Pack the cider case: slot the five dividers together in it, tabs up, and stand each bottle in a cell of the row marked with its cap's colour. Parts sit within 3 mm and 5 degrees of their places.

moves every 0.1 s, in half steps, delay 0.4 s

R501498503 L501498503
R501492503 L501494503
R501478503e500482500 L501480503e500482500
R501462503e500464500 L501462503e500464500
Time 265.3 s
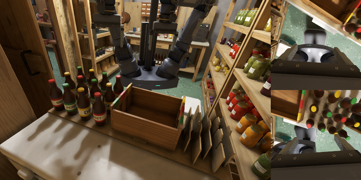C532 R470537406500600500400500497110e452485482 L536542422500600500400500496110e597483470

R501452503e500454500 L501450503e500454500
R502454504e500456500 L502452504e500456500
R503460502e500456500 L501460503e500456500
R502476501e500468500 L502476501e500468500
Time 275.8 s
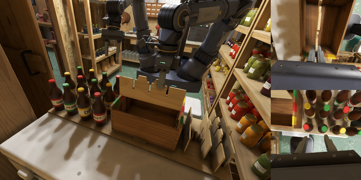C532 R470554419494596471402500519049e499473506 L527560354500600500536500593005e593493395

L502508497
L502518497
L503526499
L503538502498498499500
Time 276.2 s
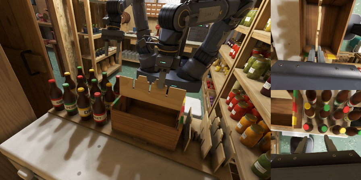C532 R470554419494596471402500519049e499473506 L527560354500600500536500593005e593492395

L504554500
L503572502
L502584501
L502590504
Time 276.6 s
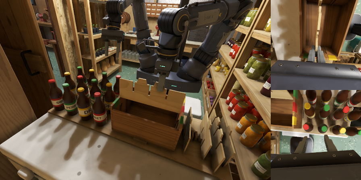C532 R470554419494596471402500519049e499473506 L526564353499600500536500593005e593493394

L502590504
L502580505
L500564504
L500554504
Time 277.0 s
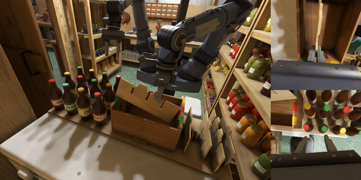C532 R471554419494596471402500519049e499473506 L527576353498600500534501594005e593496392

L501562503
L501556503501502498519
hold
hold
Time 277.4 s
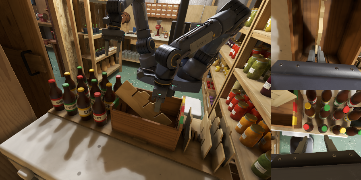C532 R471554419494595471402500519049e499473506 L527589353499600500534501594005e590500389

hold
hold
hold
hold
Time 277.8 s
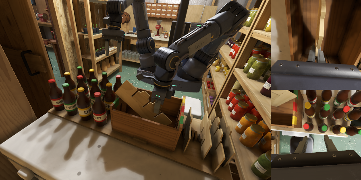C532 R471554419494595471402500519049e499473505 L527591353499600499534501594005e589501388

hold
L507508504
L508490502
L508456502
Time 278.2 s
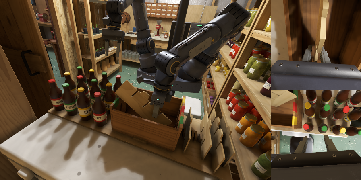C532 R471554419494596471402500519049e499473506 L526594353496600500534501594024e590502387

L512422502498498495500
L536424502499488497500
L562450500499472497500
L585480500500454500500
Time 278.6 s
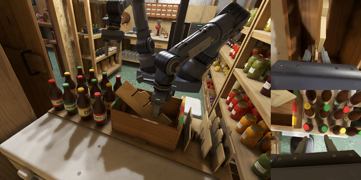C532 R470554419494596471402500519049e499473506 L527593353498600501535500594024e590502387

L598496498500440500500
L599504499500434500500
L594504500501432498500
L585504500500434500500
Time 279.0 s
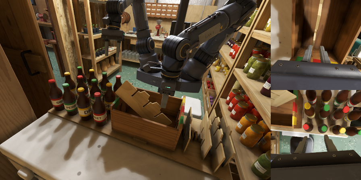C532 R470554419494596471402500519049e499473506 L535581353500600500522500597024e595495392

L583504499500432500500
L585504500500432500500
L588504499500432500500
L588504499500434500500
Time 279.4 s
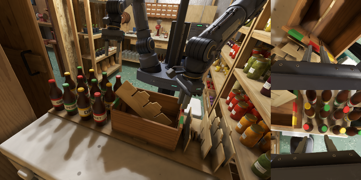C532 R471554419494596471402500519049e499473506 L554581353500600500476500597024e607487397

L592504499500434500500
L597504500500438500500
L592504499500446500500
L573504500501462498500
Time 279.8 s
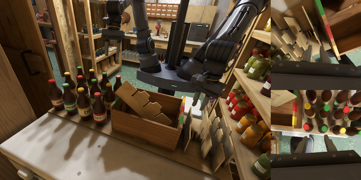C532 R471554419494596471402500519049e499473506 L571582353500600500434500575024e615483403

L550504501501478498500
L523500499500490500500
L508500502
hold
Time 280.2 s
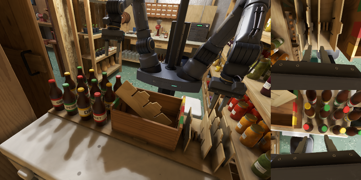C532 R471554419494596471402500519049e499473506 L590583352500600500409500541024e622480408

L501500503
L499498502500502500500
L488492500499506502500
L474484497497514505500
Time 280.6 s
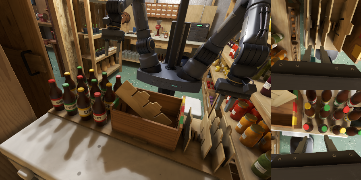C532 R471554419494596471402500519049e499473506 L595584352500600500406500535024e624480409

L457474494496528511500
L445468492493540517500
L433464492490552522500
L426466493488558525500
L412472494490560526500
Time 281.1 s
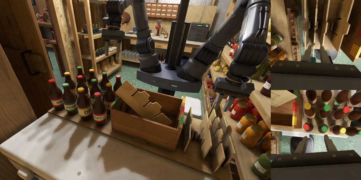C532 R471554419494596471402500519049e499473506 L592582352498600499408499539024e624480409

L402478495491558525500
L404486499490560526500
L419494500488560525500
L430502502488560525500
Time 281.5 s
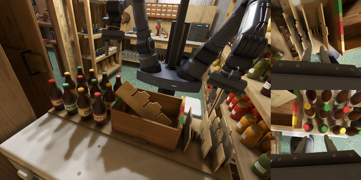C532 R471554419494596471402500519049e499473506 L579576350483599496427491568024e626480410

L431504505490560526500
L434504506490558526500
L434504506490560526500
L435506505489554524500
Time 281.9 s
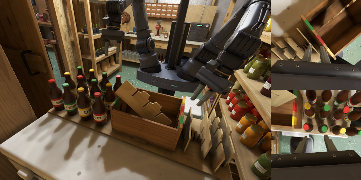C532 R470554419494596471402500519049e499473506 L561573349466594500463487592024e625483403

L437506506490548522500
L449504505493534517500
L463504504496522511500
L482502504
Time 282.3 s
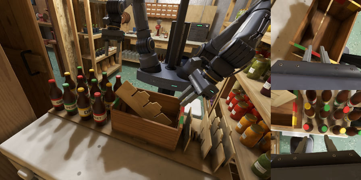C532 R471554419494596471402500519049e499473506 L546574350452587511507491599024e625491394

L494500503499504502500
hold
L502498501
L501500503
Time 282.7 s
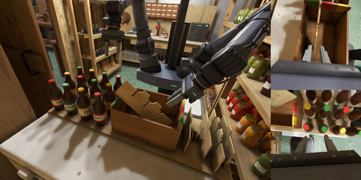C532 R470554419494596471402500519049e499473506 L536575350446582520533499594024e623499386

L493504505
L482508508
L473518512
L467528514500502500500
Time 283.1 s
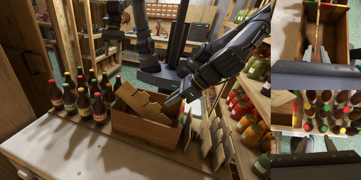C532 R471554419494596471402500519049e499473506 L535576350446581521535500594024e622499385

L466536515
L472538514
L480530511
L486520508
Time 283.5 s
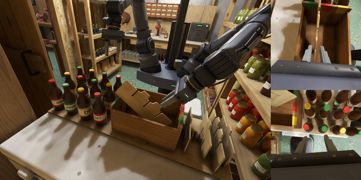C532 R471554419494596471402500519049e499473506 L530578352446581521535499594024e620500384

L495510504
hold
hold
L502498501500500500477
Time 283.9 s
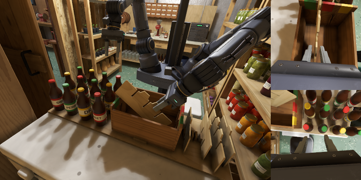C532 R470554419494596471402500519049e499473506 L525585354446581522536499593024e615504381

hold
hold
hold
hold
hold
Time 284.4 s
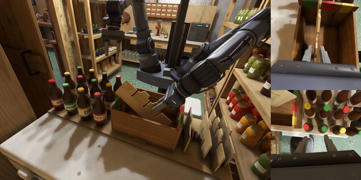C532 R471554419494596471402500519049e499473506 L524586354446581522536499593024e615505381

hold
hold
L501486503498500499500
L501472503498500496500
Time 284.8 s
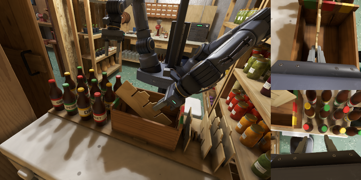C532 R470554419494596471402500519049e499473506 L524586354446581522536499593005e615505381

L502458501496500491500
L503454502494500485500
L503452502491500479500
L503456502489502471500
L504458500486502467500
L504462500486500467500
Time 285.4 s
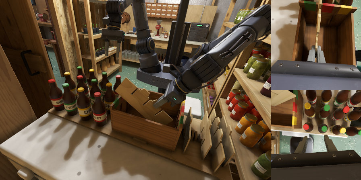C532 R471554419494596471402500519049e499473506 L524582354448583520536499593005e614502383

L505460498486500467500
L505458498485500466500
L507458499485500469500
L506458501487500470500
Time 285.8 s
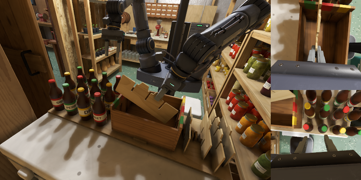C532 R470554419494596471402500519049e499473506 L525573354465593514537499593005e606495389

L504464500490502476500
L503472502494502485500
L503482502497500494500
hold
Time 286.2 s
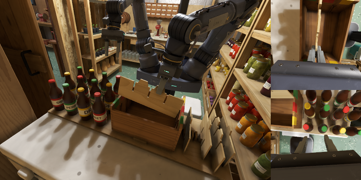C532 R470554419494596471402500519049e499473506 L526565353488599505536500593005e596492395

L502498501
hold
hold
hold
